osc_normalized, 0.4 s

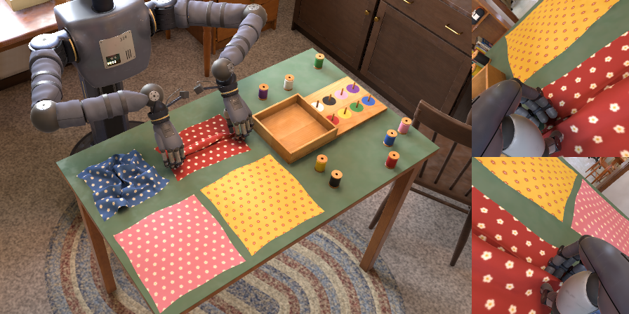R 569 -43 13, 0 0 -100, 100 -6 0, 12, tips 16 41 119, 20 66 124, 4 70 124, -12 71 122, -28 73 109. L 582 180 13, 0 0 -100, -100 6 0, 19, tips 16 -35 121, 21 -69 124, 4 -71 124, -12 -70 122, -28 -72 109. Base. Camera 1565 -580 1310, -52 41 -75, 58 81 4

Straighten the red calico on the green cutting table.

[0.024, 0.000, -0.004, 0.000, 0.000, 0.000, 1.00, -0.004, -0.003, 0.011, 0.001, -0.019, 0.000, 0.000, -0.021, 0.001, 0.000, -0.035, 0.000, -0.001, -0.035, 0.000, 0.026, -0.001, -0.007, 0.000, 0.000, 0.000, 1.00, 0.004, -0.041, -0.015, -0.006, 0.040, -0.007, 0.000, 0.036, -0.005, 0.000, 0.034, 0.000, -0.001, 0.028, 0.000, 0.000, 0.000, 0.000]
